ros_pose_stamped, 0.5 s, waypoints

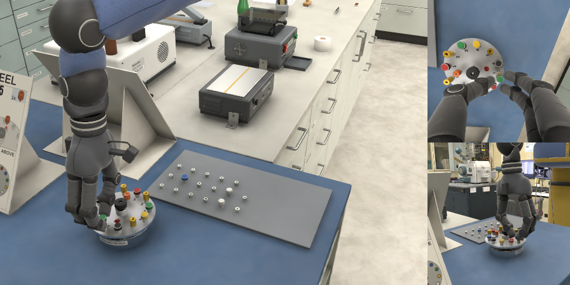R 898 138 86, 0 10 -100, -1 100 10, 13, tips 0 -19 177, 15 19 178, -15 13 177. Base. Camera 490 667 659, 27 -79 -55, -95 -32 0
pose: {position: {x: 0.8984, y: 0.1382, z: 0.0858}, orientation: {x: 0.005, y: -0.999, z: -0.049, w: 0.002}}
gripper: {position: 0.0125}
thumb: {thumb_x: 0.0000, thumb_y: -0.0189, thumb_z: 0.1766}
index: {index_x: 0.0152, index_y: 0.0193, index_z: 0.1785}
middle: {middle_x: -0.0152, middle_y: 0.0129, middle_z: 0.1771}
base: {forward: 0.0000, left: 0.0000, turn_left: 0.000}

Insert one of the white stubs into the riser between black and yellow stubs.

pose: {position: {x: 0.8958, y: 0.1359, z: 0.0988}, orientation: {x: 0.013, y: -0.999, z: -0.046, w: 0.002}}
gripper: {position: 0.0151}
thumb: {thumb_x: 0.0000, thumb_y: -0.0195, thumb_z: 0.1766}
index: {index_x: 0.0152, index_y: 0.0192, index_z: 0.1784}
middle: {middle_x: -0.0152, middle_y: 0.0177, middle_z: 0.1781}
